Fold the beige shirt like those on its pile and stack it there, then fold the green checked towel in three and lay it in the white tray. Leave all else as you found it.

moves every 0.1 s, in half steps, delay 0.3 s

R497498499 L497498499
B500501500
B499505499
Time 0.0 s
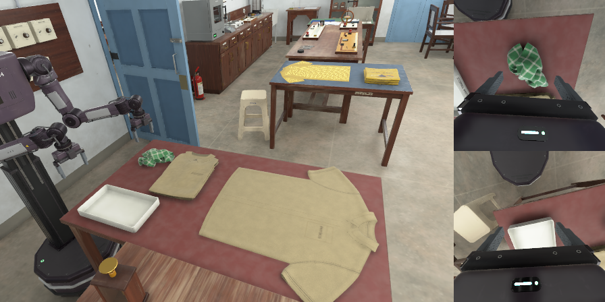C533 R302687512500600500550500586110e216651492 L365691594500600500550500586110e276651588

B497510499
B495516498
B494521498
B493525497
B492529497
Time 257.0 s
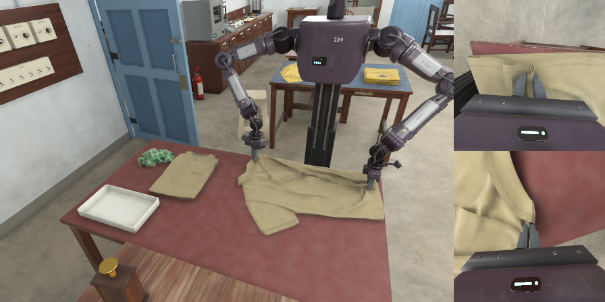C533 R523722566493598484426506567003e491593608 L658729504500600500462500408014e711605506

hold
hold
hold
hold
L501500502500500500495
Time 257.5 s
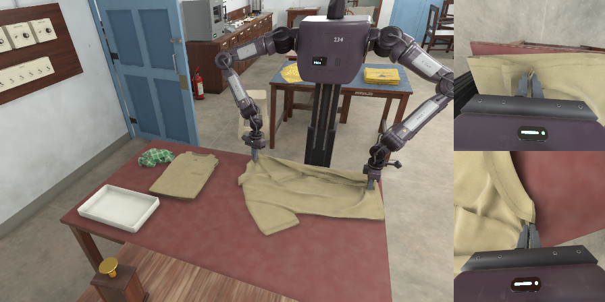C533 R523722566493598484426506567003e491593608 L658729503500600500462500408007e711605506

hold
hold
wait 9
L500488504
L501476508
L500468511
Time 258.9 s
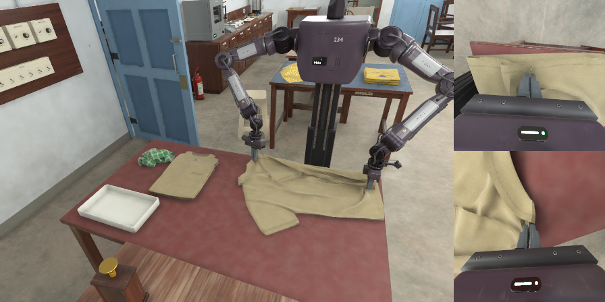C533 R523722566493598484426506567003e491593608 L658729503500600500462500408003e711605506

L500462513
L500460513
L502462512
L500468511
L502474510
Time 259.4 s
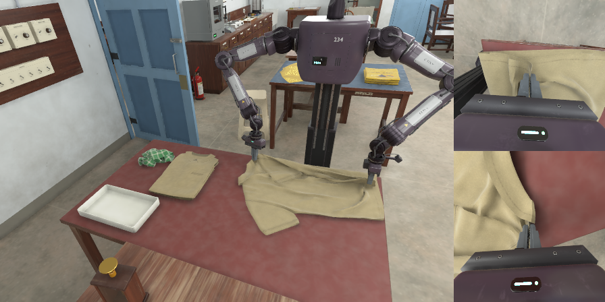C533 R523722566493598484426506567003e491593608 L658720506500600500462500407003e715600507

L500484506
hold
L501500502
hold
L500496500
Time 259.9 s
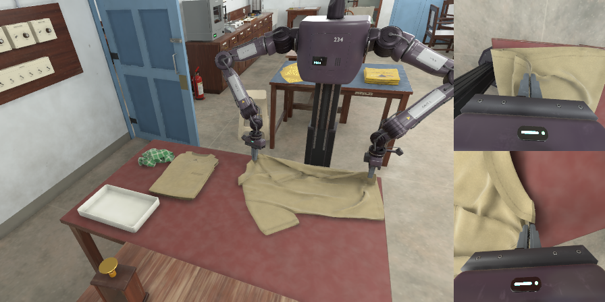C533 R523722566493598484426506567003e491593608 L658715508500600500462500408003e717597508

R499494498 L497474491
R499490496 L490452478e503478490
R498488494 L488444474e502476489
R498488494 L488444474
R498488494 L488444474
R497484491 L490446474
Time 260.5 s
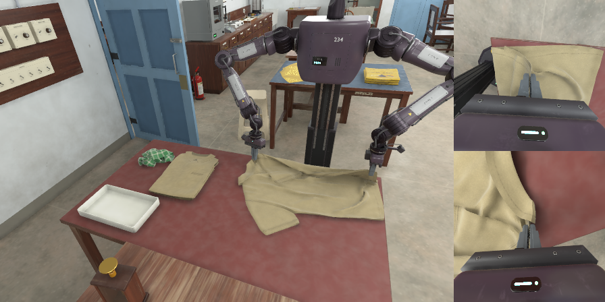C533 R523720565493598484426506567003e491592608 L655705503500600500462500408003e718593507

R488470474496504500500 L488448466496500501500
R482456458490510502500 L482448458492500503500
R479450450488512502500 L483450455492500503500
R478448446488510502500 L483450455492500503500
R478448446490510502500 L481448456491500503500
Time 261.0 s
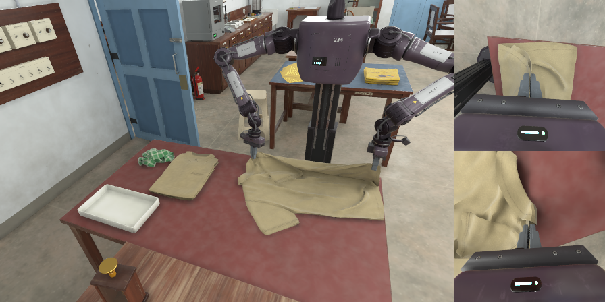C533 R520712557492597479429509570003e490588611 L651690493499600497462496408003e719589506

R479450448490512502500 L481448456491500503500
R477450449488512502500 L483450455491500503500
R477448449488508502500 L483450455491500505500
R480448452489502504500 L484446457489500504500
R481450456490496508500 L485442459485500506500
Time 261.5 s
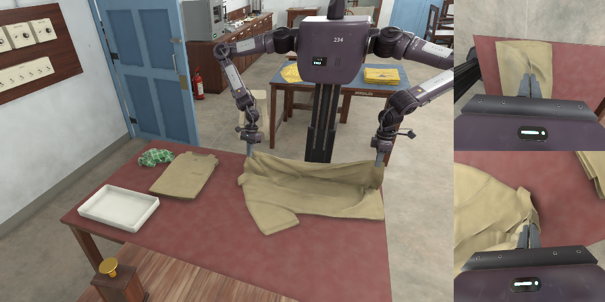C533 R514700543488595471436515575003e489584613 L647677481496599489462488408003e718585504

R481450456491492510500 L484442461483500506500
R482450458490492508500 L485442461483500506500
R482450458490492508500 L485440459484500508500
R481448456491492510500 L485440459484500508500e499482498
R482450458491492510500 L485442461483500506500
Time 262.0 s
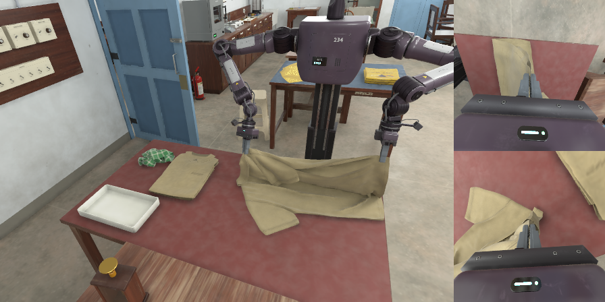C533 R509686530484591461432518571003e489581615 L642662469491597476463474411003e719582504

R482450458490492508500e497488492 L485442461483500506500
R484450457490492508500e496486489 L485440461486500507500
R481448456490492508500 L485438461484500508500
R481446456488496509500 L485440461481500507500
R482446458488500507500 L486442462481500507500
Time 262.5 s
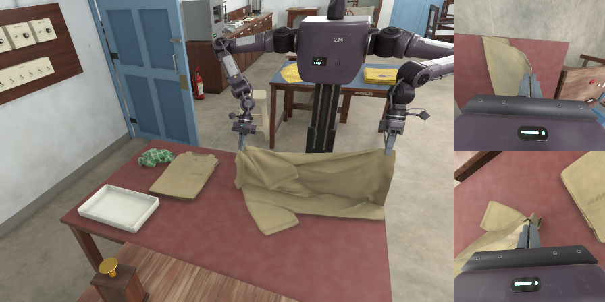C533 R503671516480585451425519563003e489578614 L637644456483590461466457416003e719577504

R488464474491500503500 L492464479
L498486494496498501500
hold
hold
R493474481494500502500 L494472485491500503500
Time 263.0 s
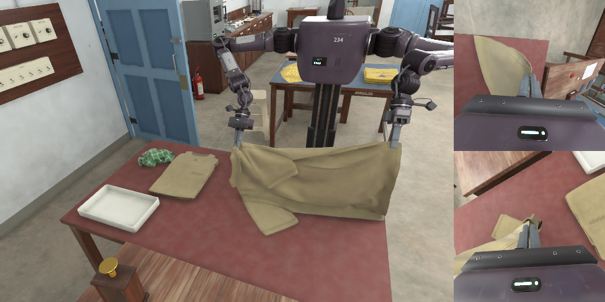C533 R500662509477580445424520561003e488576613 L635634449480585452468448421003e719576503

R483448459489500504500 L488446466484500508500
R478438453486500507500 L485436461482500509500
R478440453486500507500 L483436459479500508500
R480440452485500506500 L482436462479500508500
R480438452485500506500 L484434461479500508500
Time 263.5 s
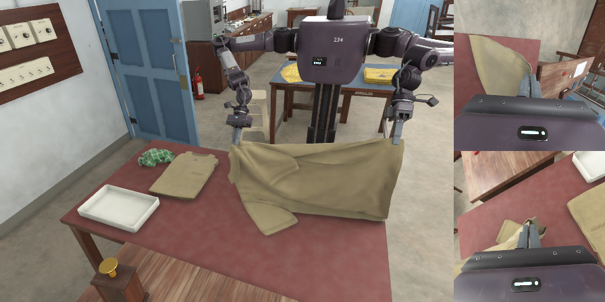C533 R496653501475575439423522560003e488576612 L632625443477579444470439426003e719575503

R479440454486500507500 L484434461480500510500
R479440454486500507500 L484434463480500510500
R478440457485500506500 L480440463481500507500e488492485
R473442461485500506500e499492485 L475444460485500506500e477488479
R471444462486500507500 L473444461485500506500e475494479
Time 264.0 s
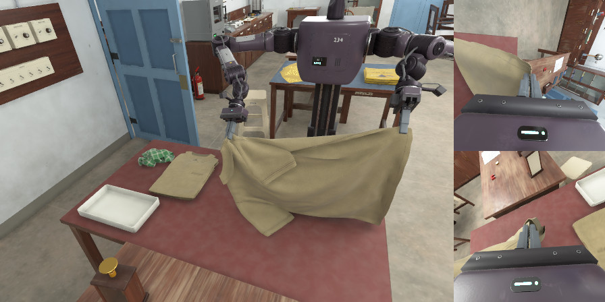C533 R490637487471565430422526557003e488574608 L627607432471566430476424439003e717574502

R471444462486500507500 L473444461485500506500
R472446464485500506500 L473444463486500507500
R473442463485500506500 L473444463486500507500
R473444463487498505500 L473444463485500506500
R473444461488500507500 L475442462485500506500
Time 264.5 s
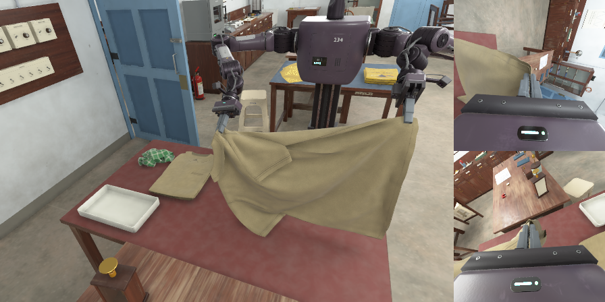C533 R482622476467553422420529553003e487573605 L619592420468554422480416450003e712572496

R471442462486500507500 L475444462488500507500
R472442464485500506500 L473444461488500507500
R465446464487500505500 L466446461485500506500
R460448461487500505500 L461448463487500505500
R456450463489500506500e503488463 L458450462487500505500
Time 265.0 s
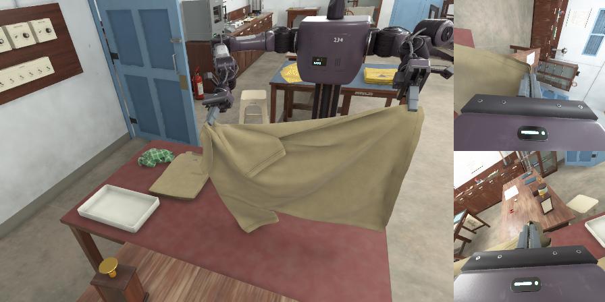C533 R474607464465541416418531549003e487572600 L611577408465542416484409461003e704570491

R456450463489500506500 L459448460487500505500e456482478
R456446463487500505500 L460448461488500507500
R460452468489500504500 L464452466489500506500
R479470482 L480472482492500503500
R494488496496500501500 L497488497
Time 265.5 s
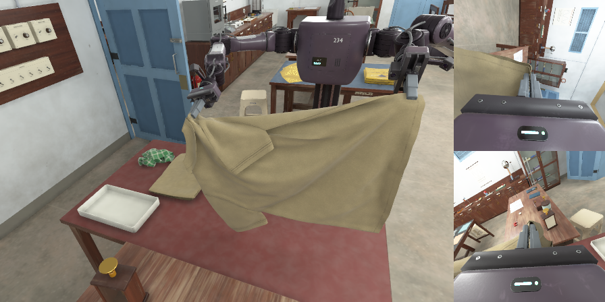C533 R462593452464530412417532545003e488570591 L599564396464531412489405472003e693567486

hold
hold
hold
hold
hold
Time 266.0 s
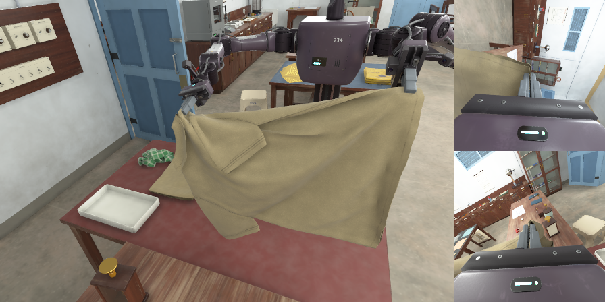C533 R459589450464527411417533544003e488569589 L597560393463527411489404475003e690566485

L501498502
hold
R504496505
hold
hold
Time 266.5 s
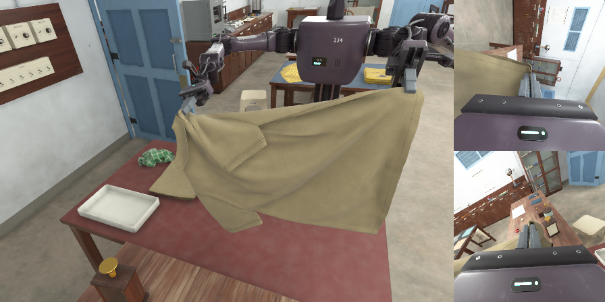C533 R458590449464527411417533544003e488569589 L596560393463528411489404475003e690566485

hold
hold
hold
hold
hold
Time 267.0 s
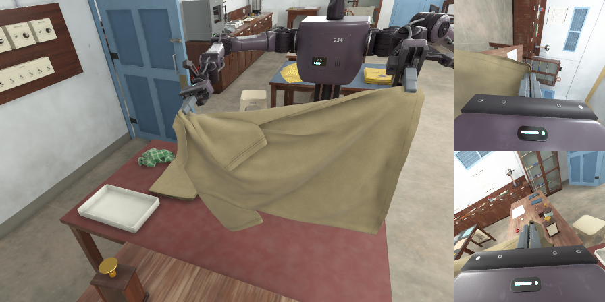C533 R459590450464527411417533544003e488569589 L596560393463527411489404475003e690566485

hold
hold
hold
hold
hold
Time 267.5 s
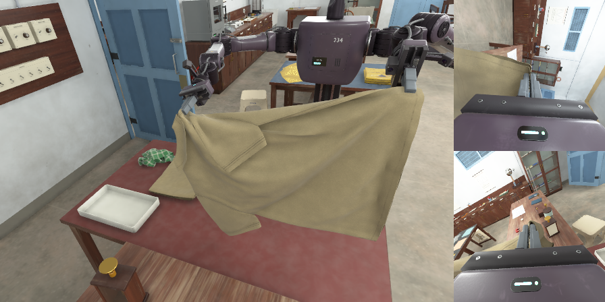C533 R459590450464527411417533544003e488569589 L596560393463527411489404475003e690566485

hold
hold
hold
hold
hold
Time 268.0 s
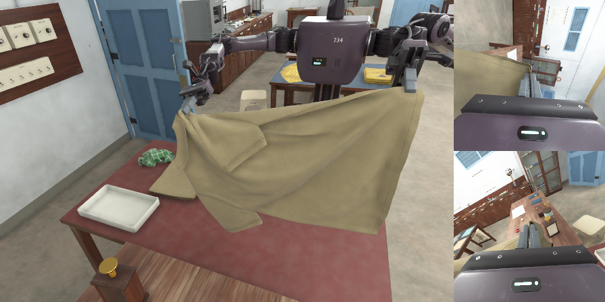C533 R458590450464527411417533544003e488569589 L596560393463528411489404475003e690566485

hold
hold
hold
hold
hold
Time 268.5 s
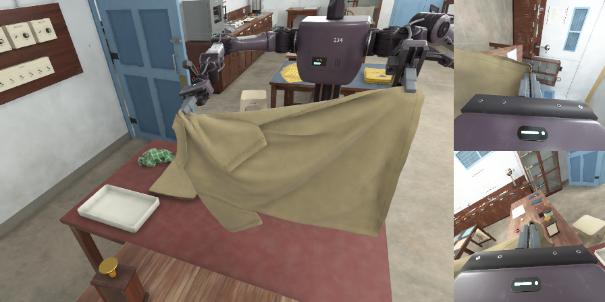C533 R459590450464527411417533544003e488569589 L596560393463528411489404475003e690566485

hold
hold
hold
R504516505504500499500 L504518505504500499500
R505536509508500497500 L505536509508500497500
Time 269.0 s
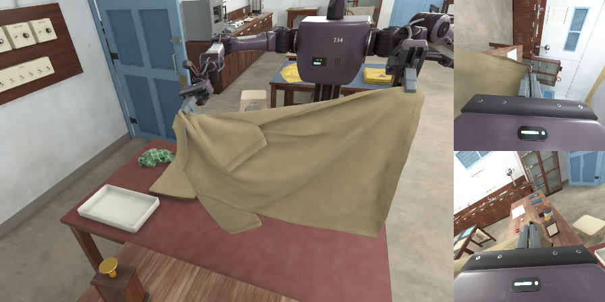C533 R459590450464527411417533544003e488569589 L596560393463528411489404475003e690566485

R505544509508500497500 L506544511508500497500
R505542509508500497500 L506544511508500497500
R505542509508500497500 L506544511508500497500
R507542512509500497500 L509542512509498497500
R513538529509500497500 L514538527509500497500
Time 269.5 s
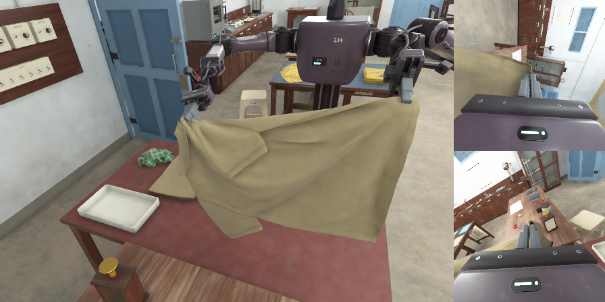C533 R459599451464533413417532546003e488571589 L597569395464533413487406469003e691569485

R519534544509500497500 L519534544509500497500
R522532554509500497500 L524532553509500497500
R524532553509500497500 L524530553509500497500
R523534551509500497500 L523534551509500497500
R522536547509500497500 L522538547511500494500e513500506
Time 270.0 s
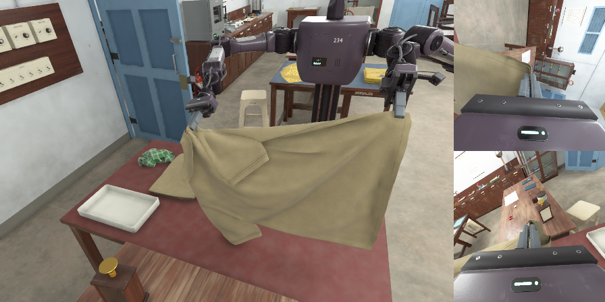C533 R462610459465542416419531549003e488572595 L600581403465542416484409461003e695572486

R521538546509500497500 L521538546511500494500
R519538546509500497500 L521538546511500496500
R520538548509500497500 L522540547511500496500
R522538547509500497500 L522538549511500496500
R522540547509500497500 L521538550511500496500
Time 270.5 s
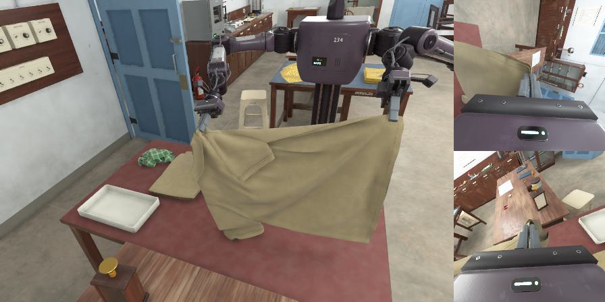C533 R468621472467551420420529552003e487573604 L606591416467551421480414453003e700573489

R522540547509500497500 L522538547511498496500
R519540546509500497500 L521540546511500496500
R519540546509500497500 L521540546513500495500
R521538546509500497500 L522540547511500494500
R520538548509500497500 L520540548511500494500
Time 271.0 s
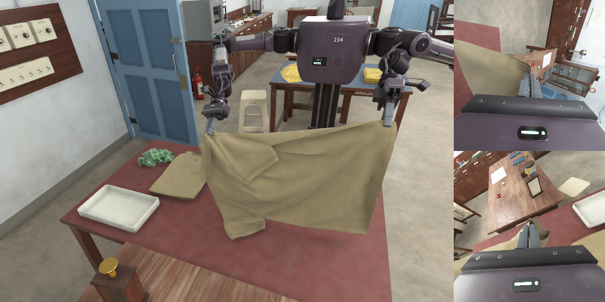C533 R473632485469559425421527555003e488574612 L611602429470561426477420444003e705575492

R519540546509500497500 L521540546513500495500e507496506
R518538542509500497500 L520538544515500494500e508484504
R520540542509500497500 L518538542515500494500e505478502
R520540542509500495500 L518540542513500495500e508482504
R518538542511500494500 L520538542513500495500e508484504
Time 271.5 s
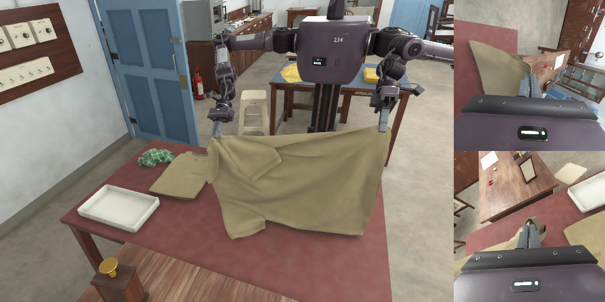C533 R478644498471566431422525557003e489574619 L616614441473570434473429435003e708574494

R519538544511498496500 L520538544515500494500e505488502
R520538544509498497500 L520538544514500493500e499486498
R518538542509500497500 L520540544514500493500e499494498
R518540542509500497500 L519540544515500494500e501498502
R518536538509500497500 L519536540513500495500e503494501
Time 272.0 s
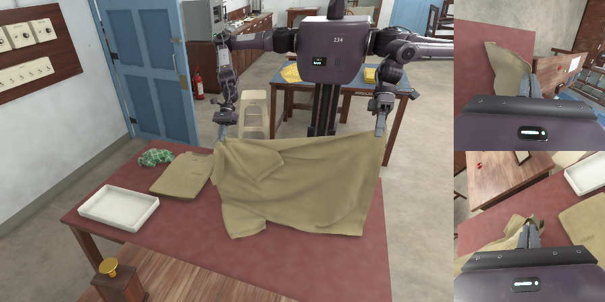C533 R483655509475574437422523559003e491574623 L621625453477580444470440426003e710569495

R512522526 L513520525508500497500e499492498
L505506509
hold
hold
hold
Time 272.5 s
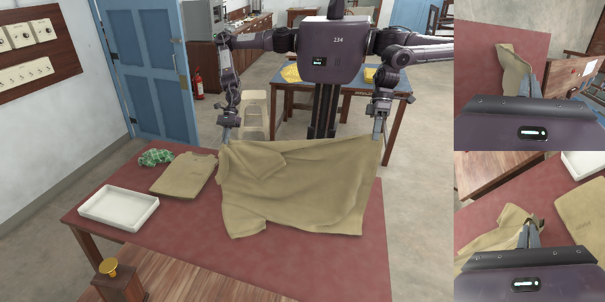C533 R486663517476578442423521560003e491574625 L624633461480585452468448421003e711568496

hold
R503496503
L505496502
R503496501
hold
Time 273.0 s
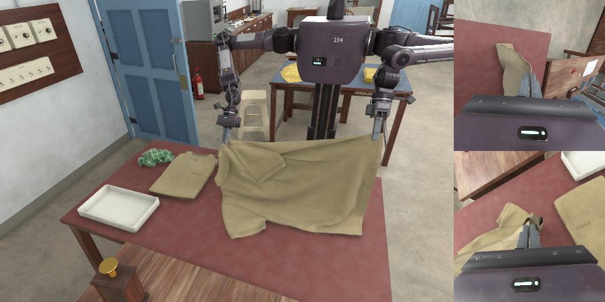C533 R486662517477578442423521560003e491574625 L624633460480585452468448421003e711568496

hold
hold
R510516520504500499500 L510516520506500498500
R518534538509500497500 L516534539513500495500
R520540544509500497500 L519540546515500494500
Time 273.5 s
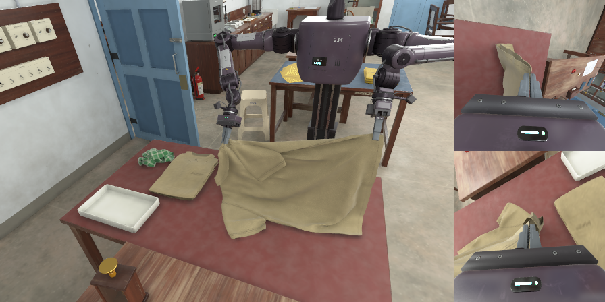C533 R486662516476578442423521560003e491574625 L624633460480585452468448421003e711568496

R519540544509500497500 L520540544517500494500
R519540544509500497500 L520540542516500492500
R518540542509500497500e500502500 L520540542516500492500e494494496
R517540541509500497500 L520540544517500494500e496490495
R518540542511500496500 L519540544517500494500
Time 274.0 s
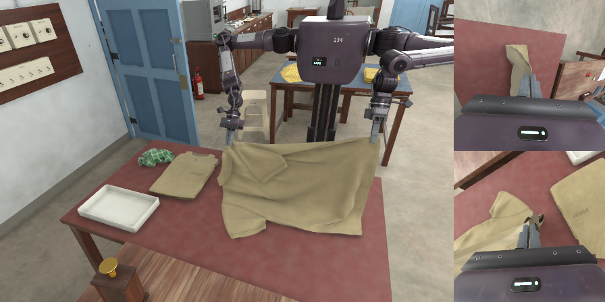C533 R491673528479584449424519562003e492575627 L628643471485592464465461415003e711571496

R519540544511500496500 L519540544517500494500
R519538544509500497500 L520540544515500494500
R520540544509500497500 L520540542515500494500
R520540542509500497500 L520540542517500494500
R520540542509500497500 L520540544517500494500
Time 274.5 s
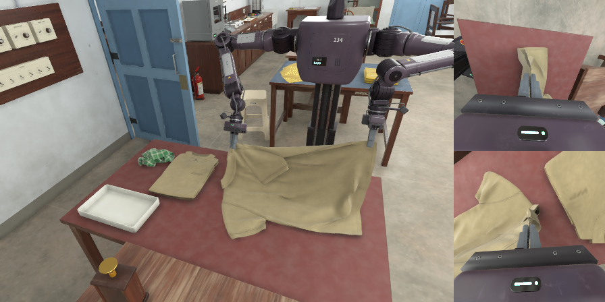C533 R495685539483589458424516564003e492575627 L633655483491597479463477410003e711571496

R518538542509500497500 L518538542515500494500
R516536539508500497500 L516534539513500495500
R516534537508500497500 L518532536511500494500
R516532537508500497500 L518532536507500495500
R515532535508500497500 L517532534508500497500
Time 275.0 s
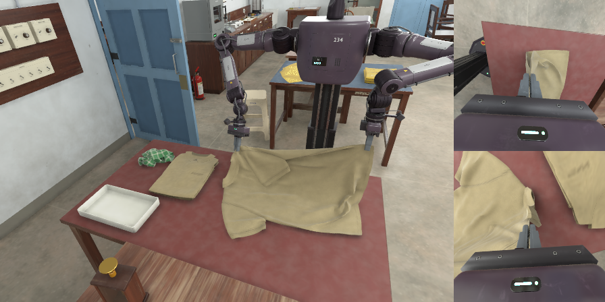C533 R500696550486593466425513565003e492577626 L638666494497600493463492408003e710575495

R515530535506500498500 L515532535509500497500
R515530535506500500500e496510484 L515532535509500497500
R515532535506500500500e494508479 L517532534508500497500
R514532533506500498500e496510484 L517532534508500497500
R515532535506500498500 L515532535508500497500
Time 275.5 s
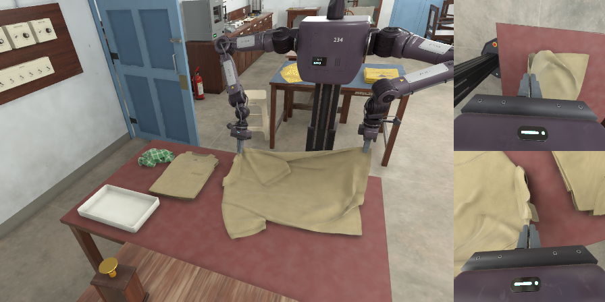C533 R504705560488595472425510566003e491579624 L642675504501600501462502407003e709579495

R518532536506500498500 L516532537506500498500
R515530535504500499500 L518532536504500499500
R516530537504500499500 L515530535506500500500
R516532537504500499500 L517530534506500498500
R515532535504500499500 L517532534506500498500
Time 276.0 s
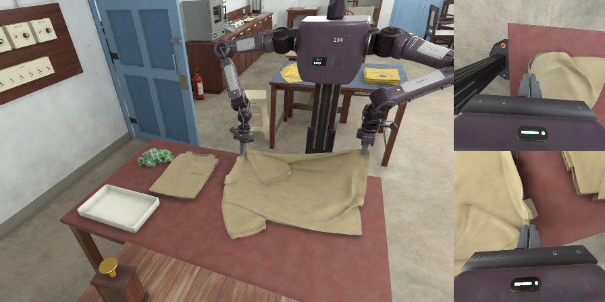C533 R508715569490597476426509566003e491583620 L645685513503600507463508408003e709584496

R515532535504500499500 L515532535506500498500
R514528533504500499500 L514530533504500499500
R510516520504500499500 L510518520
R505504507 L505504507
hold
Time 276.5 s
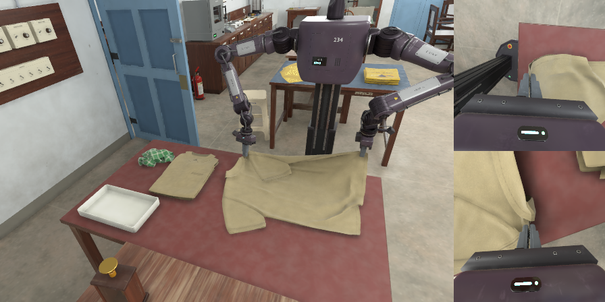C533 R511724578492598480426507567003e491588617 L649694522505599512463513408003e709589497

L501498502502500499500
hold
hold
hold
hold
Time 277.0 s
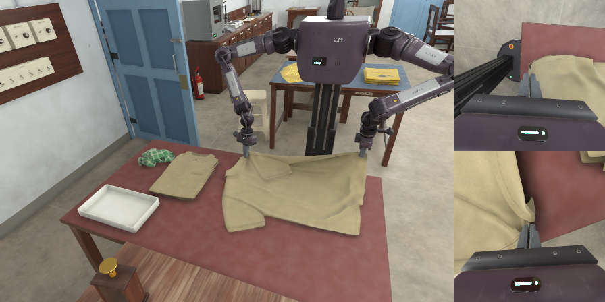C533 R512724579492598481426507567003e491588617 L650694523505599513463514408003e709589497

hold
hold
L500500500
hold
L503500501
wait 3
L501502504
L504510511498500501500
L510518520496500501500
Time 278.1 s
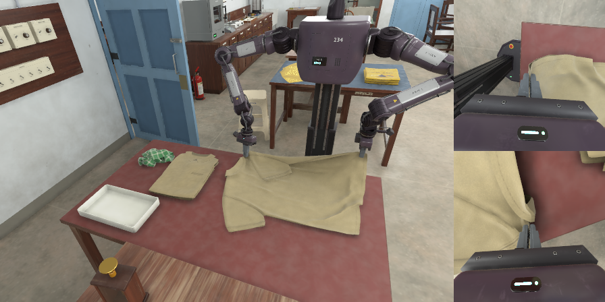C533 R512724579492598481426507567003e491588617 L649694523505599513463514408003e709589497

L512520526496500501500
L512522527496500501500
L510522526495500504500
L509522524
L512522526496500501500
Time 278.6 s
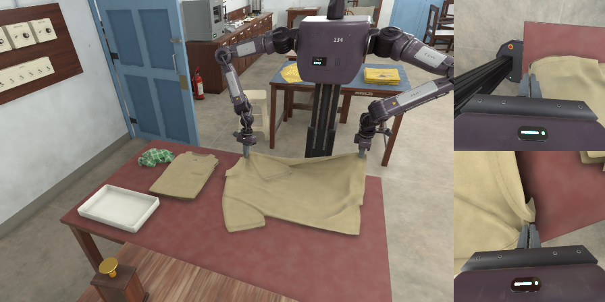C533 R512724579492598481426507567003e491588617 L651700529504599510463511408003e709592498

L512522526494500502500
L509522524
L511524524496500501500
L512524526496500501500
L509524524497500503500
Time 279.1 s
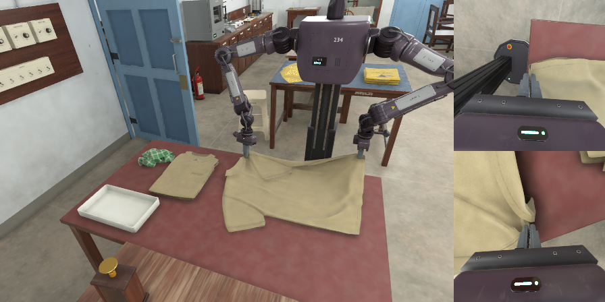C533 R512724579492598481426507567003e491588617 L653706535503600506463507408003e711595501

L509524524497500503500
L509524524496500501500e505518513
L511524524496500501500
L512524526496500501500
L510524526496500501500e502518512
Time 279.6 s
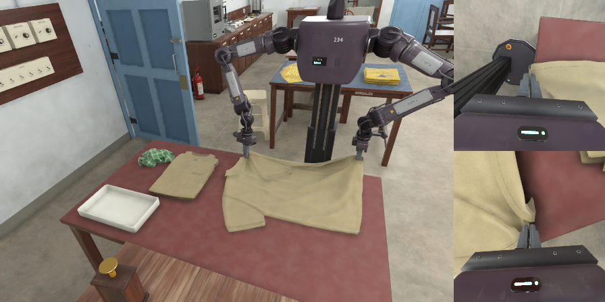C533 R512724579492598481426507567003e491588617 L656713541501600503462503407003e711600503

R501500502500500500514 L508522523e507520519
R501502502500500500512 L507514512499500503500
R503502501500500500527
R503502501 L501500502
R501502502
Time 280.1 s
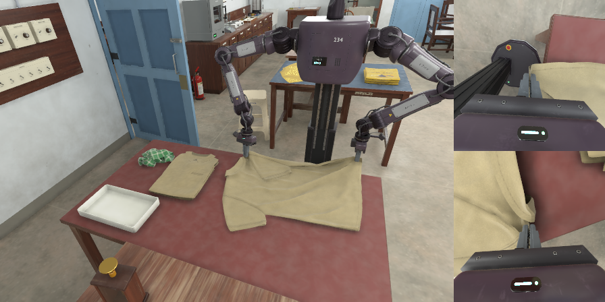C533 R511725579492598481426507567003e491589617 L658719547500600501462501407003e712604507

hold
R503496501500500500516
R504476505
R505458507
R505470507
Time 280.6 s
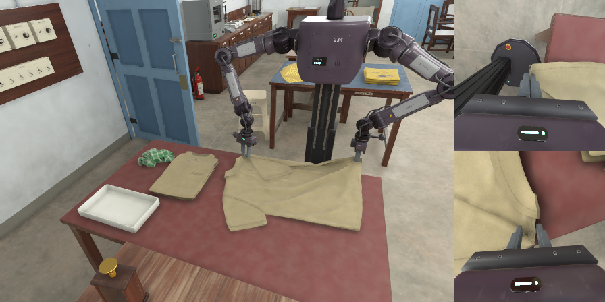C533 R512725579492598481426507567031e491589616 L658719547500600501462500407003e712604507

R503490503
L503500501
hold
hold
hold
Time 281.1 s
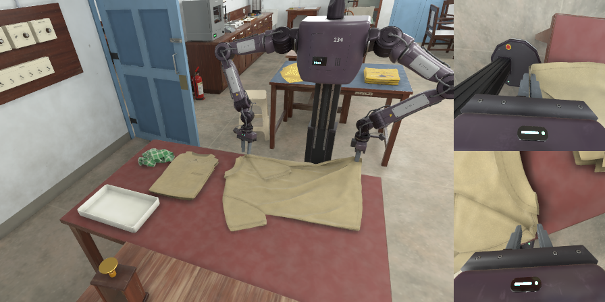C533 R512720580492598481426507567031e491585621 L658719547500600501462500407003e712604507

hold
R501500504
hold
hold
hold
R504474505498500501503
